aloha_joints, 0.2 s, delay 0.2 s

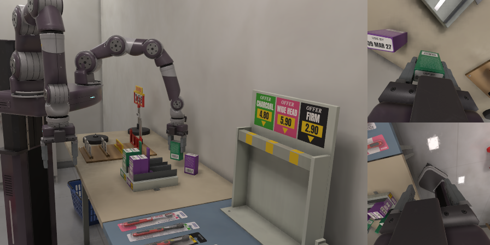R joints 31 16 48 113 5 5 12, 280 -318 197, 0 1 -100, -74 -67 0, 79. L joints 16 61 20 81 0 17 -121, 466 306 91, 1 0 -100, -97 26 -1, 59. Torso joints 851. Base. Camera 978 -1197 570, -30 93 -21, 95 31 3
[0.282, 1.061, 0.348, 1.421, -0.001, 0.296, -2.117, 0.63, 0.542, 0.271, 0.830, 1.964, 0.081, 0.083, 0.211, 0.84, 0.851, 0.000, 0.000, 0.000]

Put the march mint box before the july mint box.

[0.242, 0.741, 0.389, 1.693, -0.009, 0.311, -1.557, 0.61, 0.543, 0.271, 0.829, 1.964, 0.080, 0.083, 0.212, 0.84, 0.851, 0.000, 0.000, -0.001]
